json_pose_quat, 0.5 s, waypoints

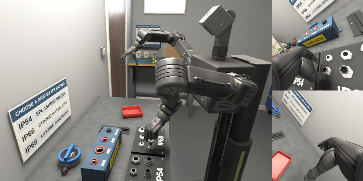R 447 -352 315, 0 0 -100, 100 0 0, 81, tips 13 -10 103, 18 89 104, 3 90 105, -11 90 102, -24 88 86. L 374 93 56, 0 0 -100, -94 -35 0, 19, tips 13 -17 105, 13 -61 105, 5 -36 63, -8 -33 55, -18 -33 50. Base. Camera 522 782 590, -10 -92 -38, -99 10 1
{"right": {"position": [0.447, -0.352, 0.315], "rotation": [0.001, -0.707, -0.707, 0.000], "gripper": 0.081, "thumb": [0.013, -0.010, 0.103], "index": [0.018, 0.089, 0.104], "middle": [0.003, 0.090, 0.105], "ring": [-0.011, 0.090, 0.102], "little": [-0.024, 0.088, 0.086]}, "left": {"position": [0.374, 0.093, 0.056], "rotation": [0.002, -0.820, 0.572, -0.001], "gripper": 0.019, "thumb": [0.013, -0.017, 0.105], "index": [0.013, -0.061, 0.105], "middle": [0.005, -0.036, 0.063], "ring": [-0.008, -0.033, 0.055], "little": [-0.018, -0.033, 0.050]}, "base": [0.000, 0.000, 0.000]}

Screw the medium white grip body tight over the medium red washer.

{"right": {"position": [0.447, -0.353, 0.314], "rotation": [0.002, -0.707, -0.707, 0.001]}, "left": {"position": [0.375, 0.092, 0.025], "rotation": [0.001, -0.820, 0.573, 0.000], "gripper": 0.012, "thumb": [0.013, -0.024, 0.104], "index": [0.013, -0.056, 0.105], "middle": [0.005, -0.036, 0.061], "ring": [-0.008, -0.034, 0.054], "little": [-0.017, -0.033, 0.049]}}
